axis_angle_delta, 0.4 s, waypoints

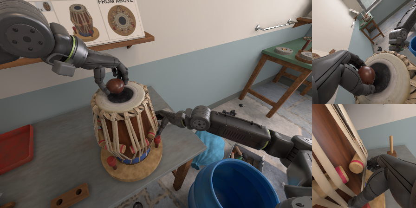R 466 -84 848, -11 81 -57, 99 14 0, 81, tips 13 -8 103, 18 89 104, 3 90 105, -10 90 102, -24 88 85. L 460 14 1072, 7 -11 -99, -50 85 -13, 44, tips 12 -11 104, 17 -67 105, 3 -68 106, -11 -62 102, -23 -62 92. Base. Head -14 43. Camera 134 -21 1289, 71 -18 -68, -24 -97 0

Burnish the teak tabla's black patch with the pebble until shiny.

right position: 0.0 0.0 0.0; rotation: -0.19 0.63 -0.75 0.1; thumb: 0.2 0.1 0.0; index: 0.0 0.0 0.0; middle: 0.0 0.0 0.0; ring: 0.0 0.0 0.0; little: 0.0 -0.1 0.1
left position: 0.0 0.0 0.0; gripper: 5.2; thumb: 0.0 0.6 0.0; index: 0.0 -0.6 0.0; middle: 0.0 -0.7 0.0; ring: 0.0 -0.8 0.0; little: 0.0 -0.9 0.0
base: 0.0 0.0 0.0
